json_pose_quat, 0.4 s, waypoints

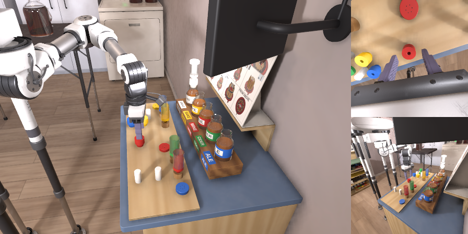R 571 47 80, 1 0 -100, 0 -100 0, 54. Base. Camera 674 -652 606, 3 83 -56, 100 -3 1
{"arm": {"position": [0.571, 0.047, 0.080], "rotation": [0.002, -1.000, -0.001, -0.007], "gripper": 0.054}, "base": [0.000, 0.000, 0.000]}

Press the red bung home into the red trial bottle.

{"arm": {"position": [0.568, 0.049, 0.072], "rotation": [0.005, -1.000, -0.005, -0.001]}}
